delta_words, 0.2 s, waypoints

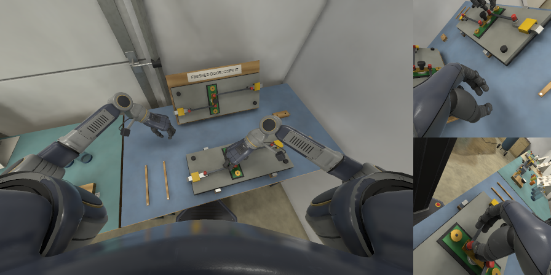R 118 598 203, -7 100 -4, -86 -8 -50, 24, tips 15 27 125, 24 66 125, 6 66 125, -10 40 66, -22 40 59. L -198 584 343, 0 100 0, -100 0 0, 22, tips 15 -29 125, 24 -65 125, 7 -65 125, -10 -40 66, -21 -39 59. Base. Head 0 60. Camera 691, 0 87 50, 100 0 0

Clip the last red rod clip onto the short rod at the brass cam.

R right 9 up 5 away 4 tipleft 1 open 2t500499500i500500500m500500500r500500500l500500499 L up 1 open 1t500500500i501500500m500500500r500500500l499500500 B500500500 E500499
